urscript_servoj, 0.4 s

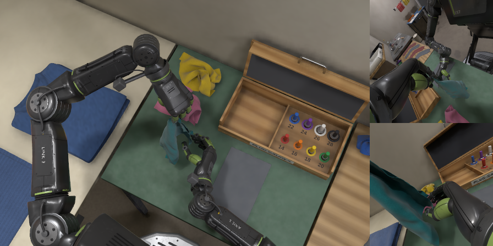R joints 39 26 -76 116 -21 -58 146, 467 72 980, 39 85 -35, 91 -42 1, 21, tips 15 29 125, 21 65 125, 4 65 126, -13 66 122, -28 68 110. L joints 103 35 -81 78 133 -92 -63, 457 109 1193, 0 -2 -100, 42 91 -2, 0, tips 15 -56 120, 24 -57 127, 5 -39 121, -13 -47 122, -27 -49 109. Torso joints 471. Base. Camera 84 -174 2371, 29 19 -94, 45 -89 -4
servoj([0.6781, 0.4559, -1.3183, 2.0254, -0.3714, -1.0183, 2.5536]) # right
rq_move(198) # right
set_thumb([0.015, 0.029, 0.125]) # right
set_index([0.021, 0.065, 0.125]) # right
set_middle([0.004, 0.065, 0.126]) # right
set_ring([-0.013, 0.066, 0.122]) # right
set_little([-0.028, 0.068, 0.110]) # right
servoj([1.8038, 0.6081, -1.4201, 1.3676, 2.3178, -1.6031, -1.0990]) # left
rq_move(255) # left
set_thumb([0.015, -0.056, 0.120]) # left
set_index([0.024, -0.057, 0.127]) # left
set_middle([0.005, -0.039, 0.121]) # left
set_ring([-0.013, -0.047, 0.122]) # left
set_little([-0.027, -0.049, 0.109]) # left
set_torso([0.471])
set_base([0.000, 0.000, 0.0000])

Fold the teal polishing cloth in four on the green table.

servoj([0.6783, 0.4590, -1.3164, 2.0292, -0.3686, -1.0184, 2.5517]) # right
rq_move(247) # right
set_thumb([0.015, 0.038, 0.125]) # right
set_index([0.021, 0.056, 0.126]) # right
set_middle([0.004, 0.054, 0.126]) # right
set_ring([-0.013, 0.055, 0.122]) # right
set_little([-0.028, 0.057, 0.110]) # right
set_thumb([0.020, -0.079, 0.106]) # left
set_index([0.019, -0.032, 0.115]) # left
set_middle([0.006, -0.037, 0.120]) # left
set_ring([-0.013, -0.048, 0.122]) # left
set_little([-0.028, -0.050, 0.109]) # left
